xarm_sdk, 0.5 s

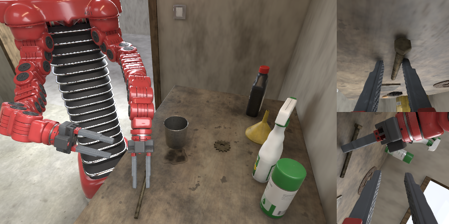R 816 13 1051, 51 82 -26, -14 38 92, 38. L 875 81 915, 61 -28 -74, 41 91 0, 30. Camera 1272 3 1462, -75 33 -57, 42 91 -2
right.set_servo_cartesian([816.3, 13.1, 1050.7, 105.8, 18.1, 153.2])
right.set_gripper_position(406)
left.set_servo_cartesian([874.6, 81.3, 914.6, -180.0, 42.1, 155.7])
left.set_gripper_position(315)

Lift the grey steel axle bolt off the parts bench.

right.set_servo_cartesian([816.5, 12.7, 1050.4, 105.7, 18.0, 153.2])
left.set_servo_cartesian([872.5, 75.2, 912.4, -179.8, 41.5, 155.5])
left.set_gripper_position(2)
